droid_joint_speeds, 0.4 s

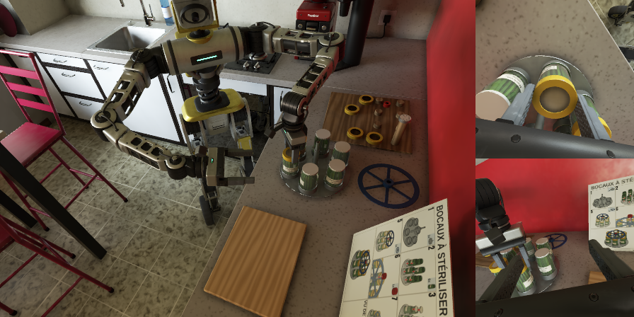R joints 79 34 -90 78 -5 30 -97, 572 11 1110, 26 96 -11, 97 -26 0, 95. L joints 96 41 -102 95 94 -82 -40, 474 186 1002, 0 0 -100, -100 6 0, 57. Torso joints 474. Base. Camera 1106 -112 1725, -68 12 -73, 27 96 -10

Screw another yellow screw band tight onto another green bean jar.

[0.00, 0.00, 0.00, 0.00, 0.00, 0.00, 0.00, 0.14, -0.03, 0.00, 0.04, -0.01, -0.02, -0.02, -1.99, 0.60, 0.001, 0.000, 0.000, 0.000]
